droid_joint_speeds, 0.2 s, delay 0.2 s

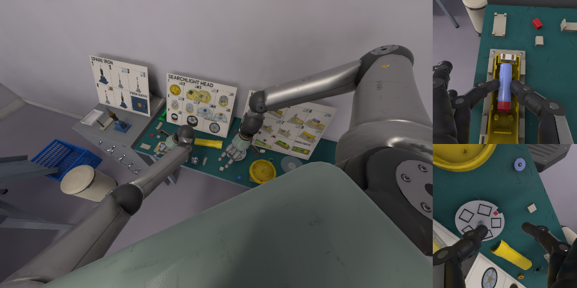R joints 95 59 -124 122 -55 -10 39, 399 -262 111, 2 13 -99, -32 94 12, 48, tips 0 -34 144, 23 102 129, 0 32 146, -23 102 129. L joints 41 -2 -74 57 46 -93 154, 624 61 48, 40 51 -76, 75 -66 -5, 13, tips 0 16 145, 23 -79 145, 0 -14 146, -23 -79 145. Torso joints 816. Base. Head -23 57. Camera 119 -30 748, 49 -21 -84, -39 -92 0

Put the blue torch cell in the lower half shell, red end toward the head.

[0.00, 0.00, 0.00, 0.00, 0.00, 0.00, 0.00, 0.61, 0.000, 0.000, 0.000, 0.000, 0.000, 0.000, 0.000, 0.000, 0.000, 0.000, 0.000, 0.000, 0.00, 0.00, 0.00, 0.00, 0.00, 0.00, 0.00, 0.89, 0.000, 0.020, 0.005, 0.000, 0.000, 0.000, 0.000, -0.021, 0.001, 0.000, 0.000, 0.000, 0.000, 0.000, 0.000, 0.00, 0.00, 0.00]
